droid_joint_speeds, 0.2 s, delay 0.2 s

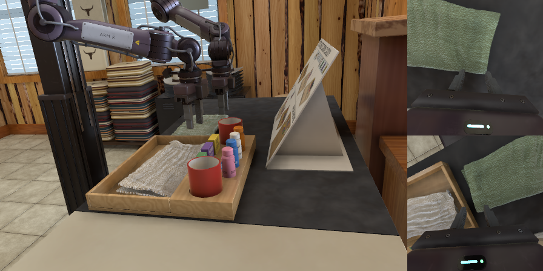R joints -2 2 -18 79 -6 -77 41, 408 -117 70, 0 0 -100, 29 96 0, 41. L joints 23 15 -43 58 -51 -55 83, 443 122 44, 0 0 -100, 0 100 0, 47. Torso joints 941. Base. Camera 696 -986 341, -28 90 -33, 96 26 -9

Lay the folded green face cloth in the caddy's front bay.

[0.22, -0.02, -0.08, -0.28, -0.19, 0.11, -0.23, 0.59, 0.02, -0.02, -0.05, -0.09, 0.09, 0.05, -0.06, 0.57, 0.000, 0.000, 0.000, 0.00]
